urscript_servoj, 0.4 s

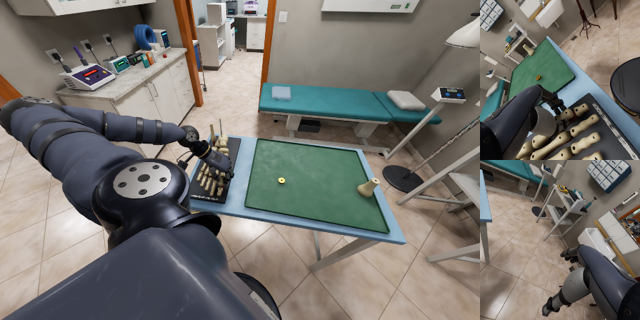R joints 40 124 -41 121 100 -45 23, 383 -492 285, 0 0 -100, 99 -17 0, 96, tips 15 -12 123, 21 106 124, 4 106 125, -13 107 122, -28 104 102. L joints 76 113 -107 124 111 -37 -61, 283 404 58, 0 3 -100, -63 78 2, 14, tips 15 -33 125, 24 -62 125, 6 -62 125, -10 -41 60, -21 -40 55. Torso joints 722. Base. Head 51 48. Camera 99 61 592, 43 52 -74, 77 -63 0
servoj([0.6948, 2.1630, -0.7240, 2.1115, 1.7492, -0.7840, 0.3991]) # right
rq_move(0) # right
set_thumb([0.015, -0.012, 0.123]) # right
set_index([0.021, 0.106, 0.124]) # right
set_middle([0.004, 0.106, 0.125]) # right
set_ring([-0.013, 0.107, 0.122]) # right
set_little([-0.028, 0.104, 0.102]) # right
servoj([1.3265, 1.9714, -1.8717, 2.1728, 1.9385, -0.6448, -1.0572]) # left
rq_move(217) # left
set_thumb([0.015, -0.033, 0.125]) # left
set_index([0.024, -0.062, 0.125]) # left
set_middle([0.006, -0.062, 0.125]) # left
set_ring([-0.010, -0.041, 0.060]) # left
set_little([-0.021, -0.040, 0.055]) # left
set_torso([0.722])
set_base([0.000, 0.000, 0.0000])
set_head([0.8838, 0.8307])

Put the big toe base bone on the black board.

servoj([0.6937, 2.1626, -0.7228, 2.1115, 1.7481, -0.7843, 0.4004]) # right
servoj([1.3256, 1.9658, -1.8817, 2.1661, 1.9388, -0.6392, -1.0684]) # left
rq_move(255) # left
set_thumb([0.015, -0.040, 0.123]) # left
set_index([0.024, -0.060, 0.125]) # left
set_middle([0.007, -0.058, 0.124]) # left
set_little([-0.020, -0.039, 0.055]) # left
set_base([0.000, 0.000, 0.0001])
set_head([0.8821, 0.8308])
